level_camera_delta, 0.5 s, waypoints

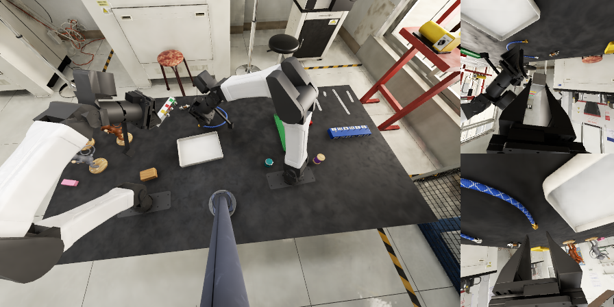R -129 583 465, -62 78 11, -20 -3 -98, 33. L -267 438 358, 35 64 68, -86 -6 50, 21. Camera 625, 0 89 46, 100 0 0

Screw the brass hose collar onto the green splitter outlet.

R481528509500496500500 L500500500500500500490
